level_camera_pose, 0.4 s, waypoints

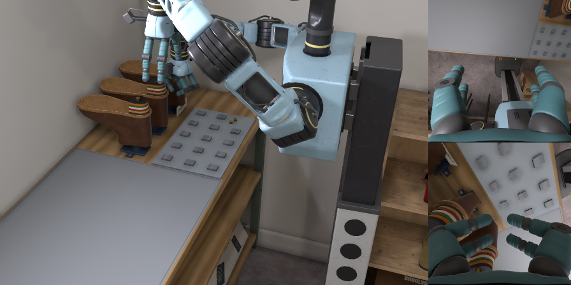R -97 905 1719, -2 100 0, 68 1 -73, 20, tips 19 -18 109, 19 18 109, -19 18 109, -19 -18 109. L -112 603 1293, 0 100 0, 26 0 97, 112, tips 19 66 131, 19 -66 131, -19 -66 131, -19 66 131. Base. Camera 1088, 1 54 84, 100 -2 0
R476726680498600500568501427020t500500500i500500500m500500500r500500500 L472651573500600500526500597112t500500500i500500500m500500500r500500500 B500500500

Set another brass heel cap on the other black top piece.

R509751700499600500573501431020
